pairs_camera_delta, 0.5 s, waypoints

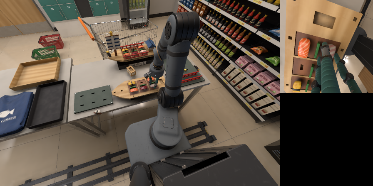R 114 -71 820, 0 52 85, 97 22 -13, 40. Base. Camera 728, 0 -53 -85

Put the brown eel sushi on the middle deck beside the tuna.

position x=+0 y=-6 z=-9 grip=+9 | base forward=+0 left=+0 turn_left=+0.0
